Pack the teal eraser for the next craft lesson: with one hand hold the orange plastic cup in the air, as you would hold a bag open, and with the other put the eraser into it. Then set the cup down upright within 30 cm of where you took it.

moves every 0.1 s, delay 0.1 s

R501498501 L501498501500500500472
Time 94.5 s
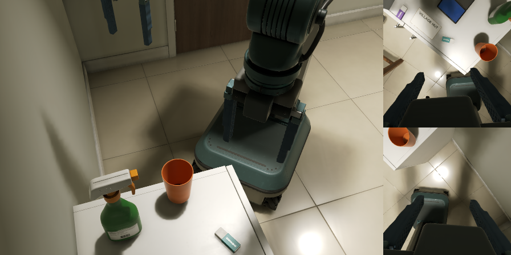C550 R464607410500600501412499547080e478544432 L523607333500600500411500547080e536544356

R504498496497497498500 L500498501502496502500
R510498489493491495500 L500498502505489504500
R516496483489486492500 L500497502508483506500
R521493477485482489500 L499495502511478508500
R522489473482480489500 L498493501513475509500
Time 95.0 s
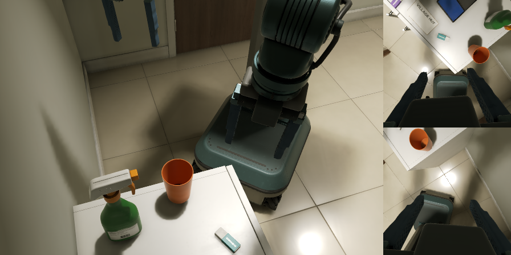C550 R471606402513598486405516528080e476544433 L523606334490599511404488523054e541544351

R521485472480481490500 L497491501514475509500
R521481472478482491500 L497488499515475508500
R519477473477483493500 L497486498517476507500
R517474473475484495500 L498484497518476507500
R515470473474485496500 L498481496518477507500
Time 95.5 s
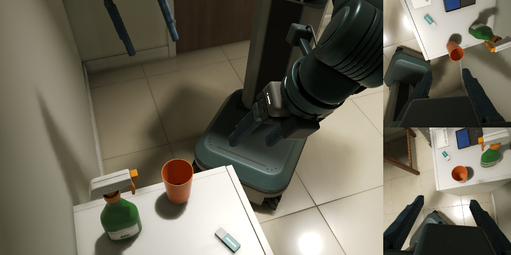C550 R481596386536583457407532484080e473544435 L521601333467590529407475472052e551544339

R512466474473486497500 L499479494519478506500
R509462475472488498500 L499477493520478506500
R505459477471490499500 L500474491522479505500
R502456479470492501500 L501472490523481505500
R498457481472495502500 L502472489521483504500
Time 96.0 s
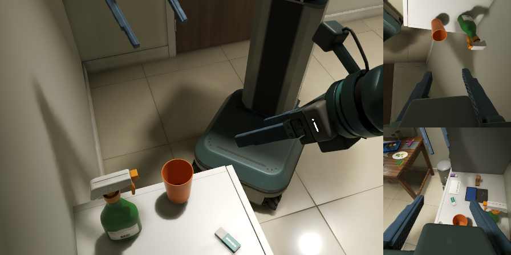C550 R485577373549552430414515451080e469544438 L521589328444571543430487430052e563544326

R496460485475497502500 L504474490519486504500
R496470491482499501500 L503480494514491503500
R498486498492500500500 L501490498
R500495501 L500496501502499501500
hold
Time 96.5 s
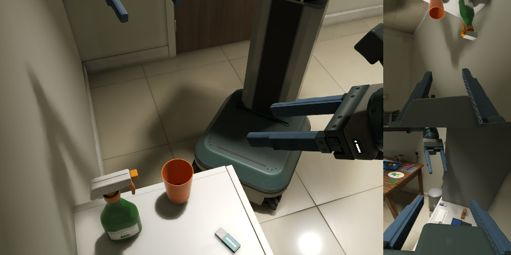C550 R484565368550533420415500447080e467544439 L522581324435559548441500419052e569544319

hold
hold
hold
R501498502
R501497502
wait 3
R500499502 L500500501
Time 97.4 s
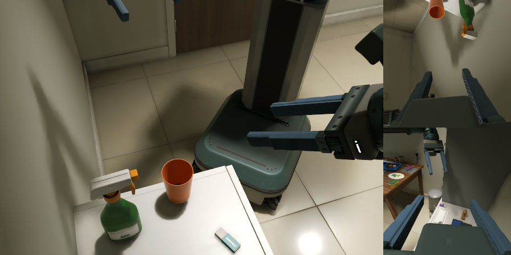C550 R484565368550533420415500447080e467544439 L522582324435559548441500419052e569544320

R500502502 L500502501
R500506501e500507499 L500506501e500507499
R501510501e500511499 L500510501e500511499
R501513501e500515499 L501513501e500515500
R500516501e500518499 L501516501e500518500
